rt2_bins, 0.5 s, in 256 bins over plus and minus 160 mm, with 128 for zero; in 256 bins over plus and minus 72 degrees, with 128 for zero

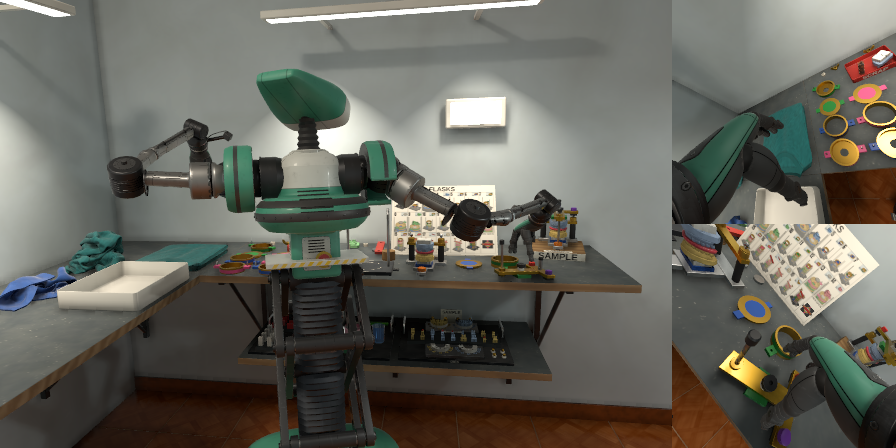R 116 -720 78, 1 1 -100, 100 4 1, 96, tips 15 -12 123, 24 105 124, 6 105 126, -10 41 66, -21 39 59. L 398 332 336, 0 1 -100, -100 -1 0, 96, tips 15 12 123, 21 -106 124, 4 -106 125, -13 -107 122, -28 -104 102. Base. Camera -1461 141 523, 97 -14 -19, -15 -99 -3

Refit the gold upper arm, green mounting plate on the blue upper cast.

0 126 125 117 128 128 124 0 128 128 128 128 128 128 128 128 128 128 128 128 128 128 128 128 128 128 128 128 128 0 128 128 128 128 128 128 128 128 128 128 128 128 128 128 128 128 128 128
